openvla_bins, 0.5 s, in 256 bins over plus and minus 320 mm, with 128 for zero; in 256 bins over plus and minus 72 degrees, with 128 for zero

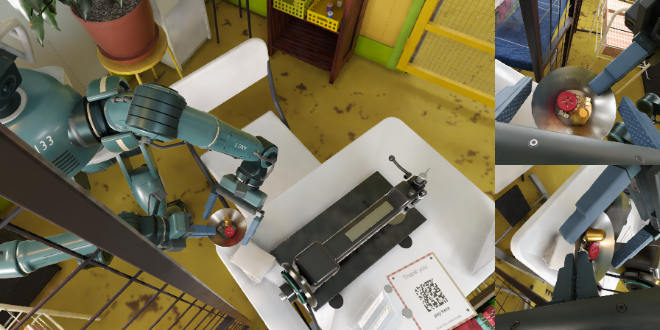R -94 164 887, 79 12 60, 58 -48 -66, 3. L -53 153 882, -41 87 26, -83 -48 29, 110. Camera 1768, -7 -44 -90

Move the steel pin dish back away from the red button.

128 128 128 128 128 128 1 128 128 128 128 129 128 203
